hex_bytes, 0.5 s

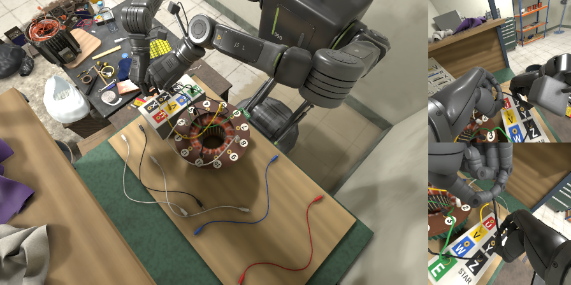R -221 644 453, 28 95 -11, -46 3 -89, 1, tips 18 34 107, 19 55 109, 6 45 62, -10 43 56, -22 41 51. L -186 548 421, -37 91 18, 73 17 66, 0, tips 18 -39 107, 19 -51 108, 7 -45 63, -10 -43 56, -22 -42 51. Base. Camera 832, -2 93 37, 100 2 0

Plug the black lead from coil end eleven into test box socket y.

7C37FA89C7E881180AFFF8008008008008008008008008008008008008008008007C782E89E800800800FFF800800800800800800800800800800800800800800800800800800
